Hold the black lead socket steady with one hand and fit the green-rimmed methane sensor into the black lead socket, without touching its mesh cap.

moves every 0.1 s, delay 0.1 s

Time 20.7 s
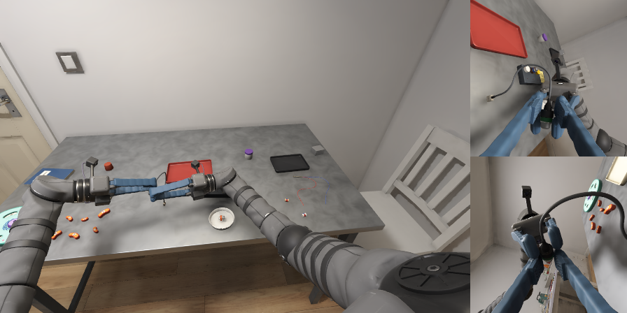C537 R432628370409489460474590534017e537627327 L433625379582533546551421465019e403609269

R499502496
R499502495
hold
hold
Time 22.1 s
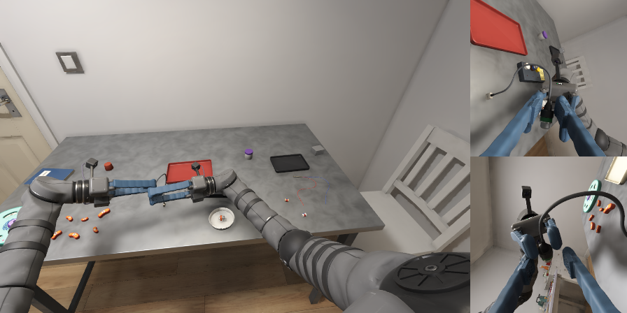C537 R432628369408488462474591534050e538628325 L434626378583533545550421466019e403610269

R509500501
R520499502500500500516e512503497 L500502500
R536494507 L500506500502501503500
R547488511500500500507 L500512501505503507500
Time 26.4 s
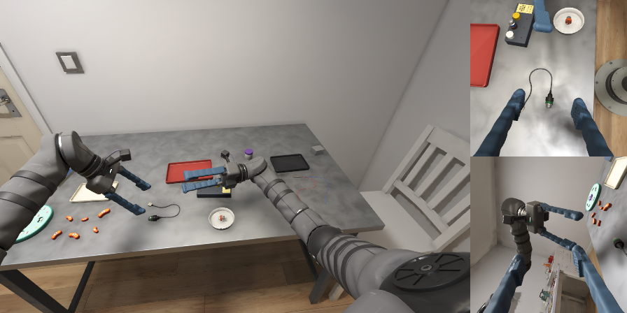C537 R459620376408488462474591534075e557627327 L426633371545588518509516402075e394587276

hold
L500500500
hold
hold
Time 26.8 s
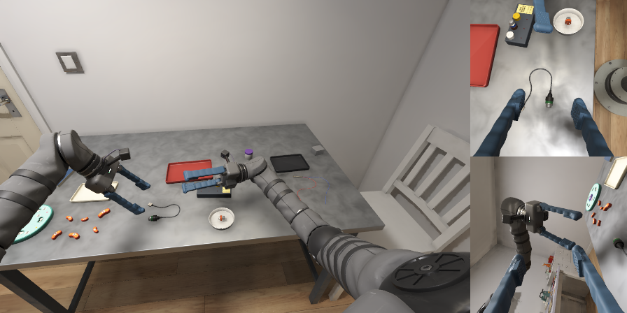C537 R459620376408488462474591534075e557627327 L425633371545588518509515402075e394587277

hold
hold
hold
hold
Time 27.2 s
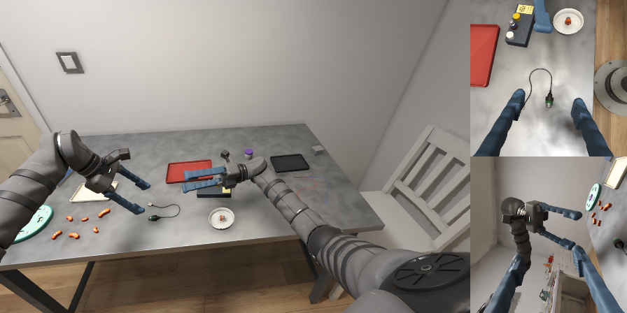C537 R459620376408488462474591534075e557627327 L425633371545588518509515402075e394587277

done
